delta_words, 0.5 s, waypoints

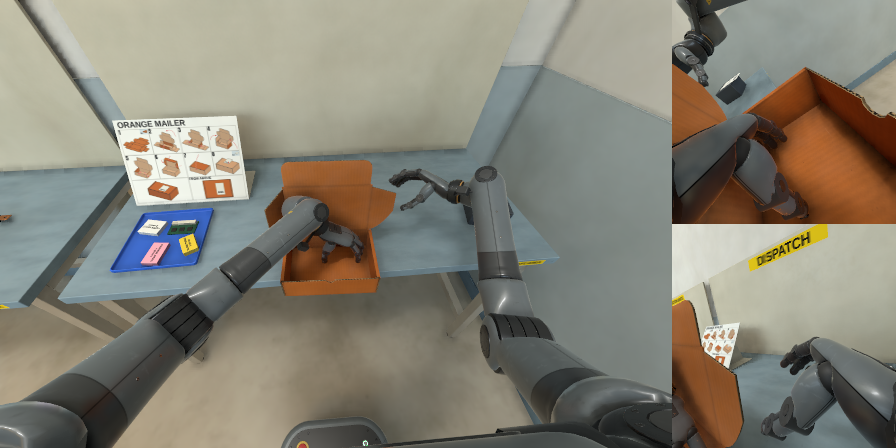R 191 475 568, -80 60 2, -22 -32 92, 74, tips 17 2 123, 28 93 125, 6 93 124, -17 92 121. L 18 627 442, 3 100 -4, -99 3 -10, 84, tips 17 4 123, 28 -96 125, 6 -97 124, -17 -97 121. Base. Camera 1495, 0 73 68, 100 0 0

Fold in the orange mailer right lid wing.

R left 42 down 12 away 6 tipnear 11 tipright 1 close 2t500500500i500497500m500499500r500499500 L left 2 down 16 tipnear 1 ccw 1 tipleft 1 close 15t501490501i500500500m500500502r500500500 B500500500
